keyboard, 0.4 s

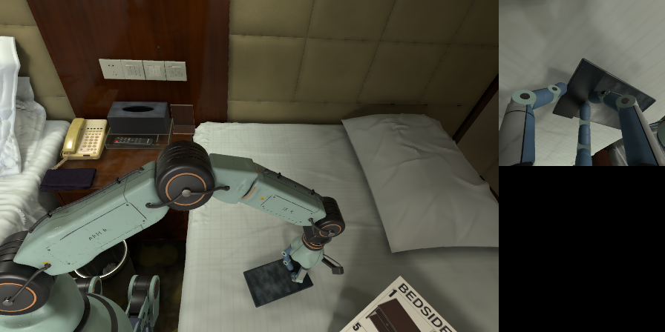R 194 812 390, -9 99 -4, -93 -10 -35, 30, tips 0 -34 146, 11 13 143, -13 13 143. Base. Camera 1444, 5 71 70, 100 -7 0

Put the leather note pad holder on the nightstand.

> a4 r7 w12 q1 x15
